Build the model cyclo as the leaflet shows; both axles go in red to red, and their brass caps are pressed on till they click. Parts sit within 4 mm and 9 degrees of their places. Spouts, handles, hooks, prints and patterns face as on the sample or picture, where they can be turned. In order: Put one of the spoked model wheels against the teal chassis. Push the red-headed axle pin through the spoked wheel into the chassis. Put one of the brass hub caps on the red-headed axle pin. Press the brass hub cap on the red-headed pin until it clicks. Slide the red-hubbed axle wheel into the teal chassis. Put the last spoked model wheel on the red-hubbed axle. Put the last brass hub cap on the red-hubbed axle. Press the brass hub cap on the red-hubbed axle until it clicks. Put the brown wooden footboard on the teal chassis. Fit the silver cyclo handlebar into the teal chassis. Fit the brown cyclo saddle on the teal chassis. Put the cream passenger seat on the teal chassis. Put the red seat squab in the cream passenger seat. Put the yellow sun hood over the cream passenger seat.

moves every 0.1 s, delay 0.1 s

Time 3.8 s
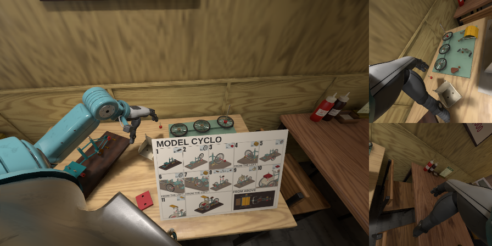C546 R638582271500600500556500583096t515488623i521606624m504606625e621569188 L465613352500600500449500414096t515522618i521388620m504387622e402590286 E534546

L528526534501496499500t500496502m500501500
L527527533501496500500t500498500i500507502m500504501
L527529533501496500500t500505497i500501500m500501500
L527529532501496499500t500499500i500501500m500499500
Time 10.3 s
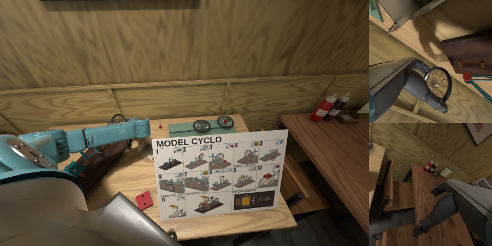C546 R638582271500600500556500583096t515488623i521606624m504606625e621569188 L421634381405509531470436430091t515510624i521404625m504405625e410582309 E534546

L486504498499503512500
L491503499499502508500
hold
L499501500
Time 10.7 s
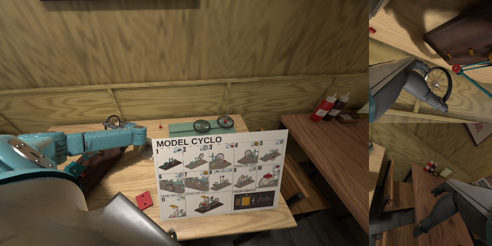C546 R638582271500600500556500583096t515488623i521606624m504606625e621569188 L415635381407493536479430432091t516511624i521404625m504405625e410583308 E534546

L500500500500500500500t499477504
hold
L500500499
L498504495500501501500
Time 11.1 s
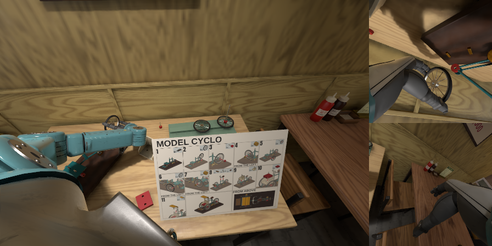C546 R638582271500600500556500583096t515488623i521606624m504606625e621569188 L415635381407492536479430432091t515511624i521404625m504405625e410583308 E534546

L495508491501502501500
L494510490501502501500
L495510489
L496511489
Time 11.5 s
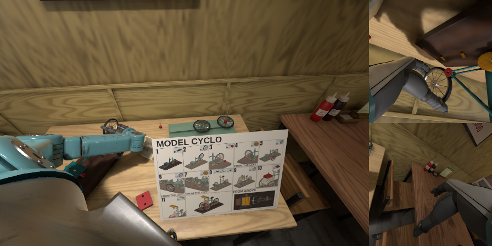C546 R638582271500600500556500583096t515488623i521606624m504606625e621569188 L413638378408491538479430432091t515511624i521404625m504405625e409583306 E534546

L496511489
L496508491
L497506492
L498505494
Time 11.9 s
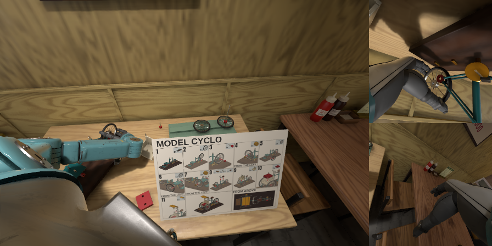C546 R638582271500600500556500583096t515488623i521606624m504606625e621569188 L411642373408490539479430432091t515511624i521404625m504405625e408584304 E534546

L499505495
L499503497
hold
hold
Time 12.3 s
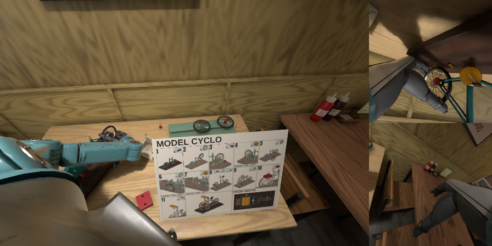C546 R638582271500600500556500583096t515488623i521606624m504606625e621569188 L410644371408491538479430432091t515511624i521404625m504405625e407584303 E534546

hold
L500499499t500489503i499508501m500503500
L499498498t500501500i500500501m500501500
L499498498i500499500m500499500
Lt500501499i500498500m500498500
Lt500502499i500498500m500497500
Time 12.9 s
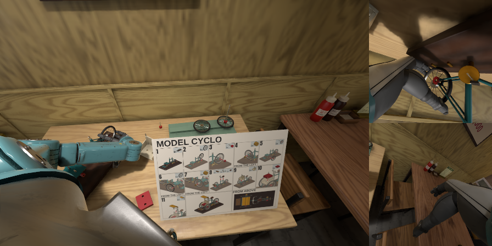C546 R638582271500600500556500583096t515488623i521606624m504606625e621569188 L410643371408491539479430432094t515513623i521402625m504404625e407584303 E534546

Lt500502498i500497500m500497500
Lt500506497i500492499m500490500
Lt500504497i500492498m500490499
Lt500502499
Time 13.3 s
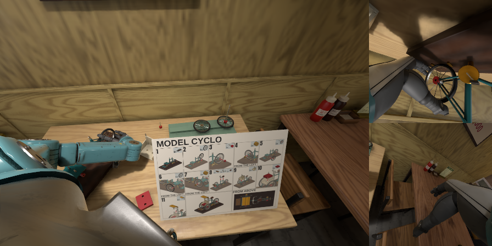C546 R638582271500600500556500583096t515488623i521606624m504606625e621569188 L410643371408491538479430432096t515515621i522397625m504399625e407584303 E534546

L501500500t500498501
L506497499t500497502i500498499
L512494499t500497502
L518492498
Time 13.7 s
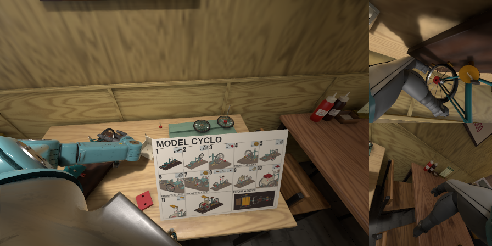C546 R638582271500600500556500583096t515488623i521606624m504606625e621569188 L411642371408491538479430432096t515516621i521396625m504392624e407584303 E534546

L521491497
L520491497
L516492499
L509495499
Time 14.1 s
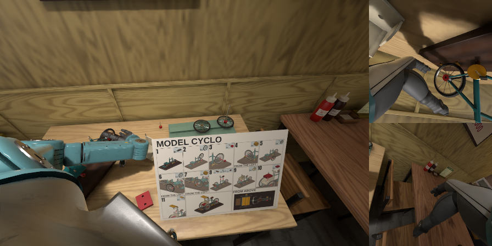C546 R638582271500600500556500583096t515488623i521606624m504606625e621569188 L419639370408491538478430432096t515514622i521396625m504392624e409586304 E534546

hold
L500500500
hold
hold
